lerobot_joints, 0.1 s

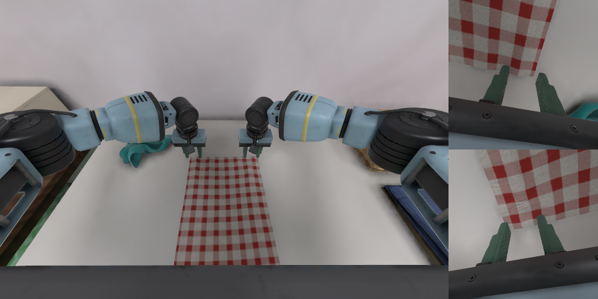R joints 111 19 -102 74 87 -75 56, 583 -109 47, 2 -1 -100, 1 100 -1, 40. L joints 110 21 -101 75 86 -75 55, 583 122 48, 2 1 -100, 0 100 1, 40. Torso joints 404. Base. Head 0 50. Camera 191 0 545, 64 0 -77, 0 -100 0
{"right_j1.pos": 110.9, "right_j2.pos": 19.3, "right_j3.pos": -102.0, "right_j4.pos": 73.7, "right_j5.pos": 87.3, "right_j6.pos": -74.7, "right_j7.pos": 55.9, "right_grip.pos": 37, "left_j1.pos": 110.3, "left_j2.pos": 21.3, "left_j3.pos": -100.9, "left_j4.pos": 74.9, "left_j5.pos": 86.1, "left_j6.pos": -75.1, "left_j7.pos": 54.9, "left_grip.pos": 37, "t1.pos": 404.0, "forward.pos": 0.0, "left.pos": 0.0, "turn_left.pos": 0.0, "pan.pos": -0.1, "tilt.pos": 50.0}

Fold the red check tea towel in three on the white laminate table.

{"right_j1.pos": 111.6, "right_j2.pos": 16.9, "right_j3.pos": -99.7, "right_j4.pos": 67.2, "right_j5.pos": 94.7, "right_j6.pos": -82.4, "right_j7.pos": 50.2, "right_grip.pos": 37, "left_j1.pos": 112.0, "left_j2.pos": 18.8, "left_j3.pos": -100.3, "left_j4.pos": 68.5, "left_j5.pos": 94.9, "left_j6.pos": -81.7, "left_j7.pos": 49.2, "left_grip.pos": 37, "t1.pos": 402.8, "forward.pos": 0.0, "left.pos": 0.0, "turn_left.pos": 0.0, "pan.pos": -0.1, "tilt.pos": 50.1}
